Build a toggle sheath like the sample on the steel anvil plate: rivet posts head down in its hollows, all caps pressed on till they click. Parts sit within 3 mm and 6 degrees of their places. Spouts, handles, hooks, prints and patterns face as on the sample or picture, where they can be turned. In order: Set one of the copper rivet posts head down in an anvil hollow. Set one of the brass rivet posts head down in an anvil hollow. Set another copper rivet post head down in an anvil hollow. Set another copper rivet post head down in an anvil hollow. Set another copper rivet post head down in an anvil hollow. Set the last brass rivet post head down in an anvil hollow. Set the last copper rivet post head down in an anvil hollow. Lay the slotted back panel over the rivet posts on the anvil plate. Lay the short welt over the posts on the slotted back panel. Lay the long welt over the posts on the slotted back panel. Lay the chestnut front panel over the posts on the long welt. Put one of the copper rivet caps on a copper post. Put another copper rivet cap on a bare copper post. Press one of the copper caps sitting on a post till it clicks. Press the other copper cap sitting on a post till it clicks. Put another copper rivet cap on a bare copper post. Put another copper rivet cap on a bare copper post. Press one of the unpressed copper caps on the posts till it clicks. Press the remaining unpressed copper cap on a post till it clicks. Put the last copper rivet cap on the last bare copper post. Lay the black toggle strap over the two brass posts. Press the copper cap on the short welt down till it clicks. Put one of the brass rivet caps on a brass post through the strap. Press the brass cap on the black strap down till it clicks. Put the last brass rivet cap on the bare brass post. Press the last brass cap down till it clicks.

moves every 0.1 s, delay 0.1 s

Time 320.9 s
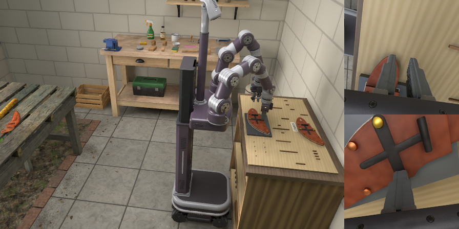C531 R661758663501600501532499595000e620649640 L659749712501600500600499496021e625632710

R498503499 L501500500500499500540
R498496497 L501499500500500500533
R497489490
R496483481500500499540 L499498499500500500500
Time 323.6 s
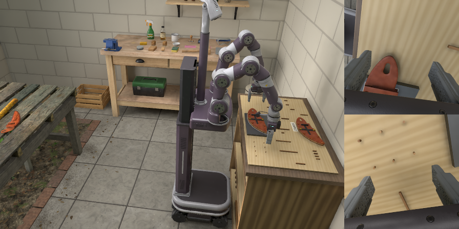C531 R651750599500600500532500595094e609638608 L660749712500600500600500496094e625632710

done
